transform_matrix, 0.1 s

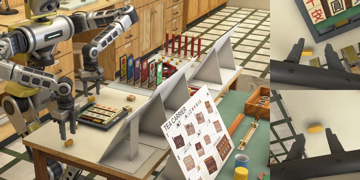R 463 -297 55, 0 1 -100, -6 100 1, 47. L 303 36 72, 0 -1 -100, -52 -85 0, 47. Base. Camera 1509 -1317 879, -53 75 -40, 82 58 0
right matrix: -0.998 -0.060 -0.004 0.463 -0.060 0.998 0.007 -0.297 0.004 0.007 -1.000 0.055; gripper: 0.047
left matrix: 0.854 -0.520 0.004 0.303 -0.520 -0.854 -0.007 0.036 0.007 0.004 -1.000 0.072; gripper: 0.047
base: 0.000 0.000 0.000

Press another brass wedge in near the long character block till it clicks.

right matrix: -0.998 -0.060 -0.003 0.462 -0.060 0.998 0.007 -0.297 0.002 0.007 -1.000 0.055
left matrix: 0.939 -0.345 -0.004 0.272 -0.345 -0.939 0.003 0.065 -0.004 -0.001 -1.000 0.063
